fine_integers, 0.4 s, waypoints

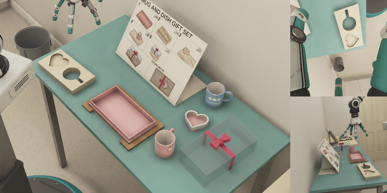R 504 -65 327, 0 0 -100, 0 100 0, 158, tips 0 -90 147, 113 -37 129, 53 73 147, -53 73 147, -113 -37 129. Base. Camera -649 -904 1402, 61 29 -74, 44 -90 1
50425,-6472,32711,-6,-31394,30,15810,0,-9009,14656,11270,-3672,12927,5281,7275,14667,-5282,7276,14667,-11270,-3673,12927,0,0,0

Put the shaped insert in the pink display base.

50434,-6445,32708,5,-31393,22,15810,0,-8986,14666,11309,-3695,12919,5281,7275,14668,-5281,7275,14668,-11309,-3695,12919,-5550,-7562,-16
